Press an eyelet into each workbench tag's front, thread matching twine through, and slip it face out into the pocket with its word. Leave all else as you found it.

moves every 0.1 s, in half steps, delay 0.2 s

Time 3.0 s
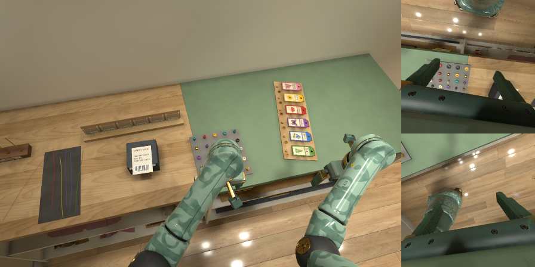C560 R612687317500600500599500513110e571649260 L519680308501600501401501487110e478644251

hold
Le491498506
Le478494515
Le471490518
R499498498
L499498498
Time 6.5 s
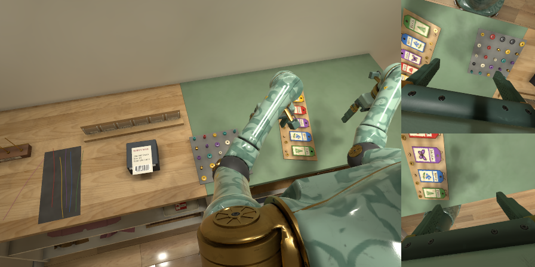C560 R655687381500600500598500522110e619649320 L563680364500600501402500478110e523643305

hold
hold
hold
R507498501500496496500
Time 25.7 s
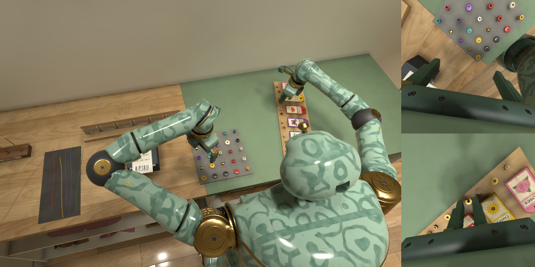C560 R603728435485598509552500585018e656681374 L506694348500600500568500426110e445643308

R499510498
R500508500
R500508500
R500510500
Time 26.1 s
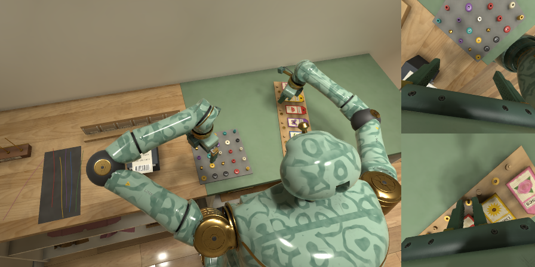C560 R603730435485598509552500585018e656682374 L506694348500600500568500426110e445643308

R501510497
R501510497
R502508499
R500508500
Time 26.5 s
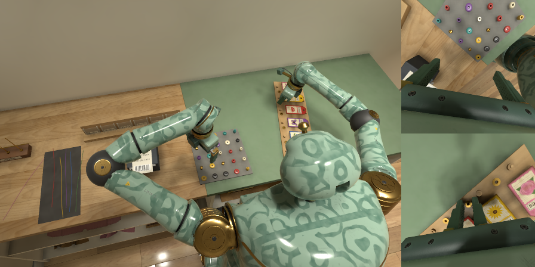C560 R603732435485598509552500585018e656683374 L506694348500600500568500426110e445643308

R500508500
R499508498
R500498500
hold
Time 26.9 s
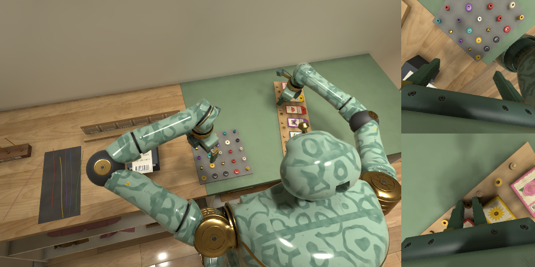C560 R603734435485598509552500585018e656684373 L506694348500600500568500426110e445643308

hold
hold
hold
hold
R500498496
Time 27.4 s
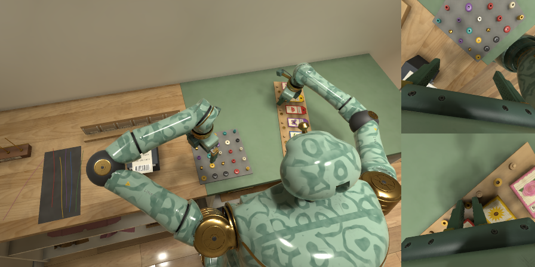C560 R603734435485598509552500585018e656684373 L506694348500600500568500426110e445643308

R501494493499498498500
hold
R501496497
hold
R502498499502500499489
